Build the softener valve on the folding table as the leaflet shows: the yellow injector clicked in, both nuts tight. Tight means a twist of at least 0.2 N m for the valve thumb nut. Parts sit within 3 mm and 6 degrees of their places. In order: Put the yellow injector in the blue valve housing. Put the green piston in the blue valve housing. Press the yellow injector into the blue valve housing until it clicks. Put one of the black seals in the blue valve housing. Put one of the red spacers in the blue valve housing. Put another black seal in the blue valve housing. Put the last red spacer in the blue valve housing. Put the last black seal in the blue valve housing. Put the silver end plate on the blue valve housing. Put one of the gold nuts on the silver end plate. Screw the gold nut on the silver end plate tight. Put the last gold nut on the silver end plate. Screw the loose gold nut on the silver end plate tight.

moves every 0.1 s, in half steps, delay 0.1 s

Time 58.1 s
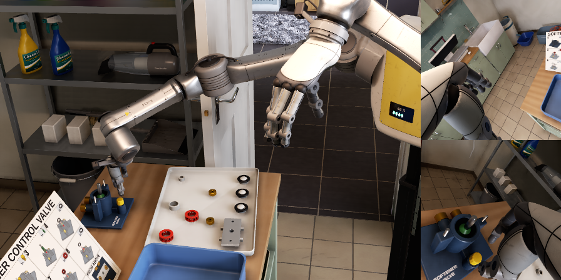C530 R417746615501600500462501592021t514525634i517577635m507547580r489543571e498662632 L531616467500600500571500571103t509510633i525388635m507387635r489387631e620608449

R504532500501498503500
R503538499
R504536502
R503530499
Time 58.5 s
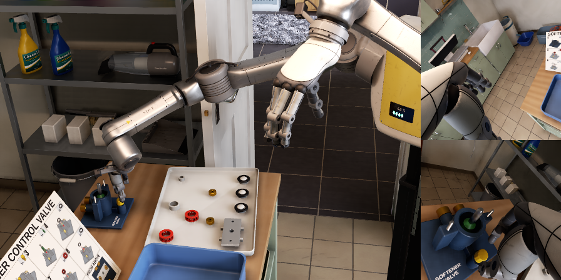C530 R417753615500600500461500592021t514525634i517577635m507547580r489543571e498665629 L531616467500600500571500571103t509510633i525388635m507387635r489387631e620608449

R504518500
R505510498
R504502500
hold
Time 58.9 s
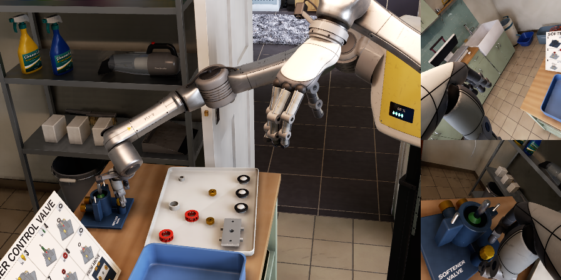C530 R417758615500600500461500592021t514525634i517577635m507547580r489543571e499668627 L531616467500600500571500571103t509510633i525388635m507387635r489387631e620608449

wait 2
Rt501503500i500497500
Rt501505500i500496500
Ri500496500
Rt501504500i500496500
